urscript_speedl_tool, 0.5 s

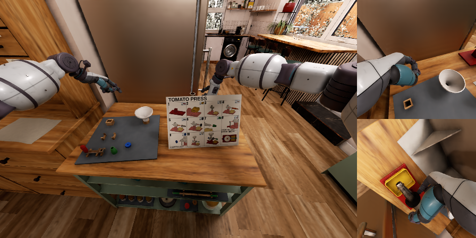R 170 437 744, -41 60 69, -12 71 -69, 45, tips 22 15 153, 21 105 155, 8 54 93. L -409 374 643, 36 92 -14, -1 -15 -99, 0, tips 45 -95 117, 41 -136 150, 7 -50 80. Base. Head -10 41. Camera 594, 0 65 76, 100 0 0

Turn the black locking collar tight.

speedl(in_tool([-0.006, 0.079, -0.007, 0.00, 0.00, 0.00]), a=5) # right
rq_move(161) # right
set_thumb([0.000, 0.000, 0.000]) # right
set_index([0.001, 0.000, -0.002]) # right
set_middle([0.000, 0.000, 0.000]) # right
speedl(in_tool([0.000, 0.000, 0.000, 0.00, 0.00, 0.00]), a=5) # left
rq_move(255) # left
set_thumb([0.000, 0.000, 0.000]) # left
set_index([0.000, 0.000, 0.000]) # left
set_middle([0.000, 0.000, 0.000]) # left
set_base([0.000, 0.000, 0.000])
set_head([0.00, 0.00])
